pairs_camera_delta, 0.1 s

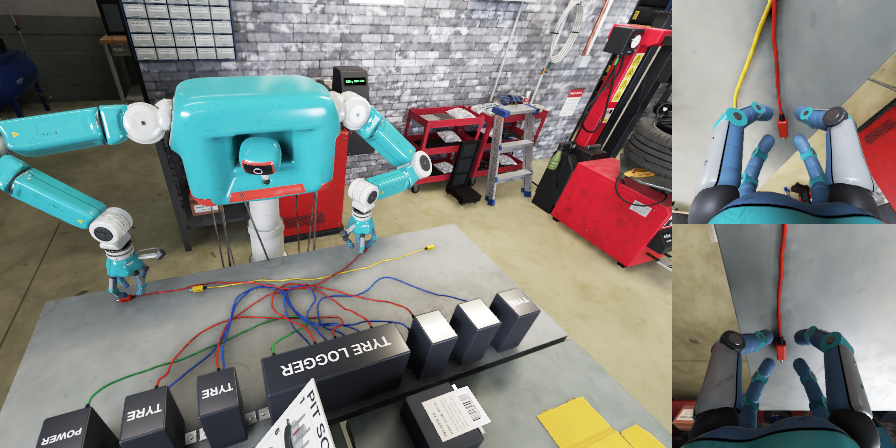R -563 177 923, -12 81 57, -42 48 -77, 37, tips 0 -25 123, 25 0 123, 0 25 123, -25 0 123. L 79 71 1123, -1 77 64, -100 5 -7, 36, tips 0 25 123, 25 0 123, 0 -25 123, -25 0 123. Base. Camera 1591, 6 -80 -60

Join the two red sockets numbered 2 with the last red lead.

R: position x=-2 y=+5 z=+4 grip=-1 thumb thumb_x=+0 thumb_y=+0 thumb_z=+0 index index_x=+0 index_y=+0 index_z=+0 middle middle_x=+0 middle_y=+0 middle_z=+0 ring ring_x=+0 ring_y=+0 ring_z=+0 | L: position x=+3 y=+3 z=+5 rotation rx=+0.1 ry=-1.2 rz=-0.9 grip=-1 thumb thumb_x=+0 thumb_y=+0 thumb_z=+0 index index_x=+1 index_y=+0 index_z=+0 middle middle_x=+0 middle_y=+0 middle_z=+0 ring ring_x=+0 ring_y=+0 ring_z=+0 | base forward=+0 left=+0 turn_left=+0.0
